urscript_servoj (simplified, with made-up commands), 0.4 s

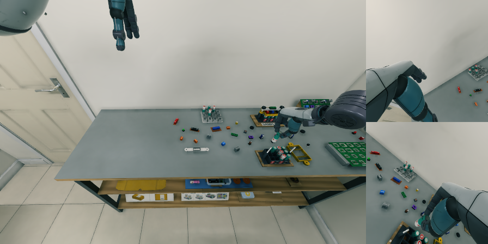R joints 68 91 -56 125 59 -53 39, 577 -454 196, 1 -7 -100, 100 9 1, 4, tips 21 41 152, 24 74 154, 9 56 79. L joints 111 42 -50 113 69 -111 57, 655 159 553, 0 0 -100, -100 0 0, 119, tips 21 14 152, 30 -130 154, 6 -130 154. Torso joints 496. Base. Camera 187 -2 647, 72 -1 -70, -2 -100 0
right: servoj([1.1811, 1.5887, -0.9820, 2.1850, 1.0351, -0.9185, 0.6773])
right: rq_move(247)
right: set_thumb([0.021, 0.041, 0.152])
right: set_index([0.024, 0.074, 0.154])
right: set_middle([0.009, 0.056, 0.079])
left: servoj([1.9311, 0.7365, -0.8733, 1.9734, 1.2056, -1.9413, 0.9996])
left: rq_move(0)
left: set_thumb([0.021, 0.014, 0.152])
left: set_index([0.030, -0.130, 0.154])
left: set_middle([0.006, -0.130, 0.154])
set_torso([0.496])
set_base([0.000, 0.000, 0.0000])

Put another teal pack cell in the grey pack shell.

right: servoj([1.1737, 1.7021, -1.1073, 2.2129, 0.9564, -0.7988, 0.7880])
right: rq_move(255)
right: set_thumb([0.022, 0.055, 0.149])
right: set_index([0.026, 0.060, 0.150])
left: servoj([1.9331, 0.7345, -0.8746, 1.9714, 1.2039, -1.9423, 0.9987])
set_base([0.000, 0.000, 0.0003])
